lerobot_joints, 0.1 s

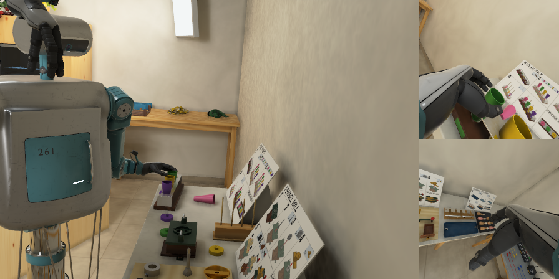R joints 121 32 -60 90 82 -115 54, 438 -177 611, 0 0 -100, 100 0 0, 96, tips 15 -12 123, 21 106 124, 4 106 125. L joints -19 8 133 58 94 -82 -14, -125 637 104, 95 25 -16, 26 -97 2, 50, tips 15 -14 125, 21 -80 126, 4 -79 125. Torso joints 430. Base. Camera 1221 -502 662, -68 70 -21, 70 71 7
{"right_j1.pos": 121.4, "right_j2.pos": 32.4, "right_j3.pos": -60.1, "right_j4.pos": 90.2, "right_j5.pos": 82.4, "right_j6.pos": -115.2, "right_j7.pos": 54.2, "right_grip.pos": 100, "right_thumb_x.pos": 15.0, "right_thumb_y.pos": -12.0, "right_thumb_z.pos": 123.1, "right_index_x.pos": 21.2, "right_index_y.pos": 105.6, "right_index_z.pos": 124.3, "right_middle_x.pos": 4.0, "right_middle_y.pos": 106.3, "right_middle_z.pos": 125.3, "left_j1.pos": -18.9, "left_j2.pos": 7.9, "left_j3.pos": 133.3, "left_j4.pos": 58.3, "left_j5.pos": 93.9, "left_j6.pos": -82.0, "left_j7.pos": -14.5, "left_grip.pos": 52, "left_thumb_x.pos": 15.1, "left_thumb_y.pos": -14.1, "left_thumb_z.pos": 124.6, "left_index_x.pos": 21.1, "left_index_y.pos": -79.6, "left_index_z.pos": 125.9, "left_middle_x.pos": 3.8, "left_middle_y.pos": -79.3, "left_middle_z.pos": 125.4, "t1.pos": 430.0, "forward.pos": 0.0, "left.pos": 0.0, "turn_left.pos": 0.0}

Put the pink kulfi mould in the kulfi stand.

{"right_j1.pos": 121.4, "right_j2.pos": 32.4, "right_j3.pos": -60.1, "right_j4.pos": 90.2, "right_j5.pos": 82.4, "right_j6.pos": -115.2, "right_j7.pos": 54.2, "right_grip.pos": 100, "right_thumb_x.pos": 15.0, "right_thumb_y.pos": -12.0, "right_thumb_z.pos": 123.1, "right_index_x.pos": 21.2, "right_index_y.pos": 105.6, "right_index_z.pos": 124.3, "right_middle_x.pos": 4.0, "right_middle_y.pos": 106.3, "right_middle_z.pos": 125.3, "left_j1.pos": -19.5, "left_j2.pos": 6.3, "left_j3.pos": 134.4, "left_j4.pos": 66.2, "left_j5.pos": 92.2, "left_j6.pos": -82.5, "left_j7.pos": -7.7, "left_grip.pos": 52, "left_thumb_x.pos": 15.1, "left_thumb_y.pos": -13.5, "left_thumb_z.pos": 124.6, "left_index_x.pos": 21.1, "left_index_y.pos": -80.3, "left_index_z.pos": 125.9, "left_middle_x.pos": 3.8, "left_middle_y.pos": -78.5, "left_middle_z.pos": 125.4, "t1.pos": 430.2, "forward.pos": -0.1, "left.pos": 0.1, "turn_left.pos": 0.0}
